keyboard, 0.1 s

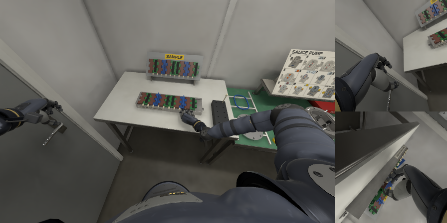R 137 605 477, 15 14 98, -98 17 12, 22, tips 15 28 125, 24 65 125, 6 66 126, -10 40 66, -21 39 59. L -451 378 273, -5 97 26, 19 26 -95, 29, tips 15 -17 125, 15 -77 125, 6 -44 74, -10 -40 66, -22 -39 60. Base. Head -11 52. Camera 665, 0 79 62, 100 0 0

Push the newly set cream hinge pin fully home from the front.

R> r3 s4 k2 e2 L> x1
